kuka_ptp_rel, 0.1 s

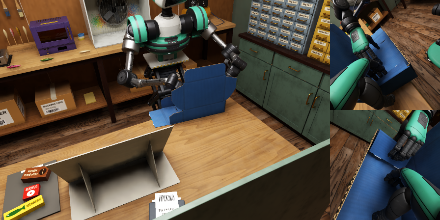R joints 43 26 -38 95 64 -75 -36, 502 -46 817, 1 1 -100, 27 96 1, 83, tips 15 -2 124, 21 95 126, 4 95 125, -13 96 122, -27 95 107. L joints 50 32 -37 88 81 -87 -59, 504 110 849, 1 -1 -100, 7 100 -1, 53, tips 16 -14 124, 21 -81 125, 4 -83 125, -12 -80 121, -27 -82 109. Torso joints 230. Base. Camera 1472 -518 1584, -77 25 -58, 35 94 -6

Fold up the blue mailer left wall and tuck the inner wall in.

R: GRIP(83.2)
L: PTP_REL {A1 -0.17, A2 -0.05, A3 -0.06, A4 -0.14, A5 -0.10, A6 0.19, A7 -0.20}
L: GRIP(44.4)
L: SET_thumb({thumb_x 0.0, thumb_y -2.2, thumb_z 0.5})
L: SET_index({index_x 0.0, index_y 1.8, index_z -0.1})
L: SET_middle({middle_x 0.0, middle_y 1.9, middle_z 0.0})
L: SET_ring({ring_x 0.0, ring_y 2.4, ring_z 0.0})
L: SET_little({little_x 0.0, little_y 2.5, little_z 0.1})
